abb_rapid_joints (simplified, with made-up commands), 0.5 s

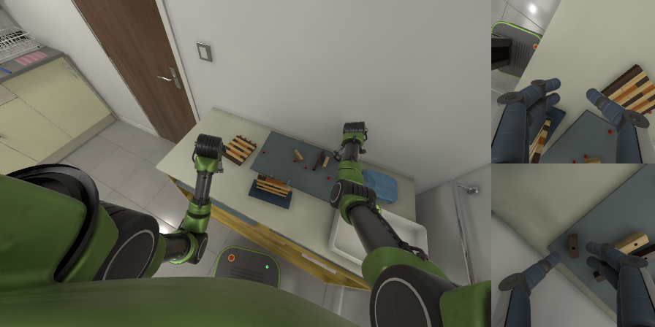R joints 11 43 50 -27 -62 -135, 746 -393 57, 1 0 -100, -65 76 0, 35, tips 0 -26 146, 12 25 147, -12 26 147. L joints -3 2 131 -11 -94 -167, 480 220 156, 0 0 -100, 97 26 0, 35, tips 0 27 145, 12 -25 146, -12 -25 147. Torso joints 678. Base. Camera 103 14 800, 53 11 -84, 21 -98 0
T_ROB_R: MoveAbsJ [10.9,43.0,49.9,-26.7,-62.0,-135.3], v10, fine, tool0;
T_ROB_R: g_MoveTo 34.7;
T_ROB_R: Set_thumb [0.0,-26.3,146.0];
T_ROB_R: Set_index [11.5,25.3,146.8];
T_ROB_R: Set_middle [-11.5,25.6,146.9];
T_ROB_L: MoveAbsJ [-3.1,1.9,130.6,-11.4,-93.6,-166.6], v10, fine, tool0;
T_ROB_L: g_MoveTo 35.3;
T_ROB_L: Set_thumb [0.0,27.1,145.4];
T_ROB_L: Set_index [11.5,-25.3,146.3];
T_ROB_L: Set_middle [-11.5,-25.4,146.5];
Set_torso [677.9];
Set_base [0.0,0.0,0.0];

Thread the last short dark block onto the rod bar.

T_ROB_R: MoveAbsJ [10.8,42.7,50.4,-26.7,-62.1,-135.3], v10, fine, tool0;
T_ROB_R: Set_thumb [0.0,-26.2,146.0];
T_ROB_R: Set_index [11.5,25.4,146.7];
T_ROB_R: Set_middle [-11.5,25.7,146.8];
T_ROB_L: MoveAbsJ [-3.1,2.0,130.5,-11.4,-93.6,-166.6], v10, fine, tool0;
T_ROB_L: g_MoveTo 35.2;
T_ROB_L: Set_thumb [0.0,27.4,145.1];
T_ROB_L: Set_index [11.5,-25.7,146.2];
T_ROB_L: Set_middle [-11.5,-25.8,146.3];
Set_base [-0.1,0.0,0.0];
